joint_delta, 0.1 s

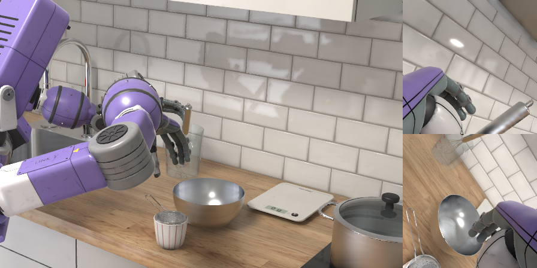R joints 141 21 -83 107 -100 75 -149, 481 65 200, 23 -18 -96, 58 81 -1, 84, tips 15 -3 124, 21 96 125, 4 96 126, -12 97 122. L joints 62 98 -50 95 82 23 70, 568 484 188, 78 -57 -27, -62 -62 -49, 41, tips 15 -19 124, 21 -75 126, 4 -75 125, -13 -76 122. Torso joints 383. Camera 282 -1371 730, 18 94 -30, 98 -18 4

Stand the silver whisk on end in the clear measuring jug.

R500500500500500500500499t500500500i500500500m500500500r500500500 L486555482507472541568505t500502500i500498500m500498500r500498500
